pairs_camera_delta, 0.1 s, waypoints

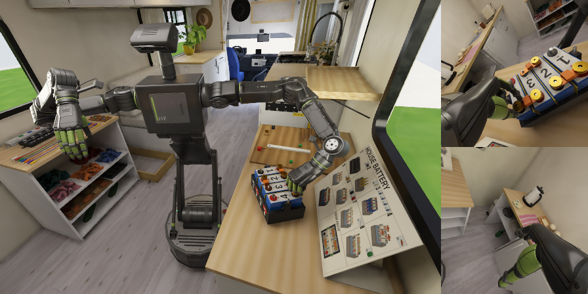R -455 -8 680, 6 83 56, 32 51 -79, 96, tips 15 -12 123, 21 106 124, 4 106 125, -13 107 122, -28 104 102. L 292 168 775, 6 83 56, 98 -15 10, 3, tips 0 -33 125, 29 -58 125, 6 -44 70, -10 -41 62, -22 -41 56. Base. Camera 726, -7 -83 -56

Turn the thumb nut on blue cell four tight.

R: position x=+0 y=-1 z=+1 rotation rx=-0.1 ry=+0.1 rz=-0.1 thumb thumb_x=+0 thumb_y=+0 thumb_z=+0 | L: position x=+0 y=+0 z=+1 rotation rx=-0.1 ry=+0.2 rz=+0.3 grip=+3 thumb thumb_x=+1 thumb_y=+2 thumb_z=+0 index index_x=+0 index_y=-5 index_z=+0 middle middle_x=+0 middle_y=+0 middle_z=+0 ring ring_x=+0 ring_y=+0 ring_z=-1 little little_x=+1 little_y=+0 little_z=-1 | base forward=+0 left=+0 turn_left=+0.0
